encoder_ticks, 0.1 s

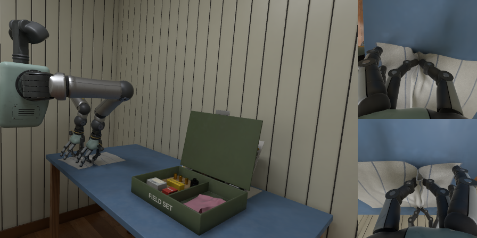R joints 93 14 -118 108 -49 -4 -6, 420 34 831, -2 24 -97, -99 -12 -1, 0, tips 0 -6 146, 23 79 145, 0 9 148, -23 79 145. L joints 99 29 -128 120 -70 -8 5, 395 223 829, -3 23 -97, 99 13 0, 0, tips 0 12 145, 23 -78 145, 0 -4 147, -23 -79 145. Torso joints 743. Base. Camera -180 -1280 1266, 70 70 -11, 71 -70 7
3110,2206,706,3272,1491,2001,1977,0,0,-6,146,23,79,145,0,9,148,-23,79,145,3176,2382,591,3414,1249,1952,2101,0,0,12,145,23,-78,145,0,-4,147,-23,-79,145,743,0,0,2048

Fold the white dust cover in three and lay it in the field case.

3123,2209,717,3283,1480,2010,1988,0,0,11,137,23,78,145,0,-16,134,-23,78,145,3193,2388,600,3429,1237,1967,2108,0,0,-13,131,23,-74,147,0,31,123,-23,-76,146,743,0,0,2048
